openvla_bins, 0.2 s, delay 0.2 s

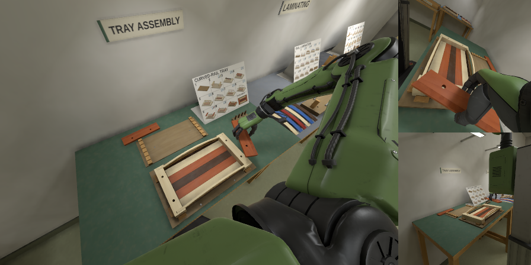R 233 15 693, 3 63 77, -99 14 -7, 53, tips 15 13 124, 24 81 126, 7 81 125, -10 38 59. Base. Head -23 52. Camera 676, 0 -62 -78

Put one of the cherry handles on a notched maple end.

118 135 124 127 112 107 102 128 128 128 128 128 128 128 128 128 128 128 128 128 128 128 128 128
